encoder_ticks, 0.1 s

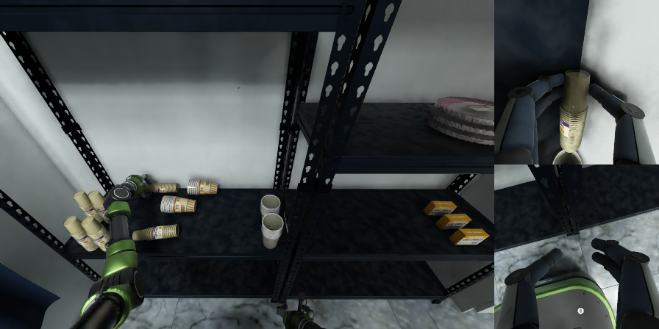R joints -3 -41 126 40 -53 76, 332 -172 432, 52 -12 -84, -18 -98 3, 44, tips 0 -31 145, 12 30 146, -12 31 146. L joints 28 34 66 50 -33 129, 792 501 598, 61 2 -79, 79 3 61, 34, tips 0 25 145, 12 -25 147, -12 -27 146. Torso joints 258. Base. Head 0 38. Camera 118 1 1277, 79 0 -62, 0 -100 0
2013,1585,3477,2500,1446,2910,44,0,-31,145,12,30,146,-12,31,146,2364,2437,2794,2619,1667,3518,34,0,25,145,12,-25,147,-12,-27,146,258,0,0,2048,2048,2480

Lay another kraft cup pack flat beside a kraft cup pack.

2014,1585,3477,2500,1446,2910,44,0,-31,145,12,29,146,-12,31,146,2364,2437,2794,2619,1667,3518,19,0,11,140,12,-12,144,-12,-14,143,258,0,0,2048,2047,2481
